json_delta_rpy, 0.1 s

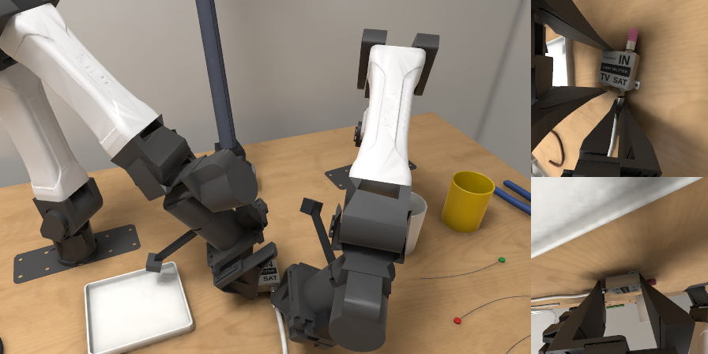R 242 -65 13, 17 60 -78, -96 28 0, 60. L 299 -36 17, -34 -45 -82, 24 81 -54, 11. Camera 673 -229 538, -74 34 -58, 41 91 0

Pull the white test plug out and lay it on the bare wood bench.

{"right": {"position": {"x": -0.9, "y": 0.2, "z": 0.0}, "rotation": {"roll": 0.0, "pitch": 0.0, "yaw": 0.2}, "grip": 0.67}, "left": {"position": {"x": 26.8, "y": -5.3, "z": 4.8}, "rotation": {"roll": -2.6, "pitch": -4.8, "yaw": 1.6}, "grip": 0.01}}
